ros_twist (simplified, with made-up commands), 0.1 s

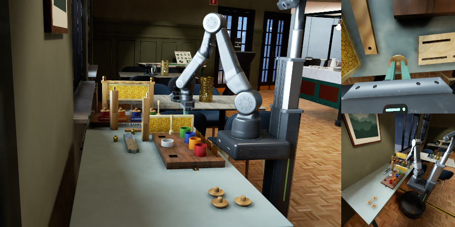R 304 -291 41, 0 0 -100, -2 -100 0, 14. Base. Camera 820 1559 503, -22 -95 -22, -98 21 4

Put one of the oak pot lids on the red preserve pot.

twist: {linear: {x: 0.005, y: 0.036, z: 0.246}, angular: {x: 0.00, y: 0.00, z: 0.00}}
gripper: {position: 0.008}
cmd_vel: {linear: {x: 0.000, y: 0.000}, angular: {z: 0.00}}
